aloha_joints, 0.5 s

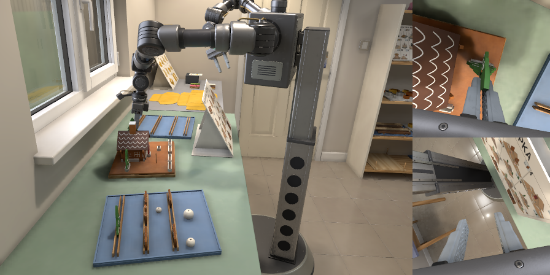R joints 122 37 -125 130 -47 39 -84, 321 -195 341, -48 24 -84, 87 3 -49, 40. L joints 90 19 -122 79 -58 -2 -3, 605 223 121, 13 6 -99, 43 -90 0, 5. Torso joints 831. Base. Camera -135 1413 636, 29 -88 -38, -94 -33 3
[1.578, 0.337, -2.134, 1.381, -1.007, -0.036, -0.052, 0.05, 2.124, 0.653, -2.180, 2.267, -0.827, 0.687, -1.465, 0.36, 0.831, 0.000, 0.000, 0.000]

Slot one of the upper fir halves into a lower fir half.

[1.539, 0.326, -2.142, 1.344, -0.980, -0.051, -0.070, 0.00, 2.124, 0.653, -2.181, 2.267, -0.827, 0.688, -1.466, 0.36, 0.831, 0.000, 0.000, 0.000]
